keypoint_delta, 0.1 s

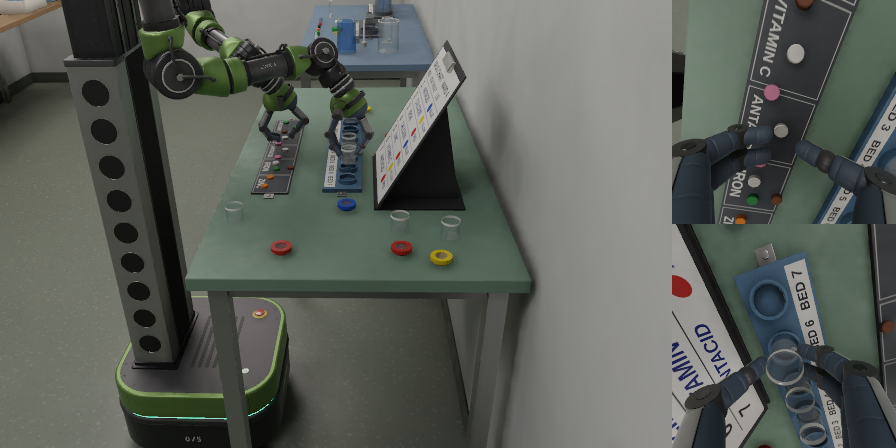R 20 588 1413, 0 100 -1, -97 0 25, 30, tips 0 -25 145, 12 23 147, -12 23 147. L -150 615 1557, 6 100 2, 98 -6 16, 22, tips 0 20 129, 12 -19 131, -12 -20 131. Base. Camera 655, -1 49 87, 100 2 0

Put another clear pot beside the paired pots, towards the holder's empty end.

R499504500487500504516500496t500506498i500496499m500495499 L500505500494500499503499500t500498498i500501499m500501499 B500500500
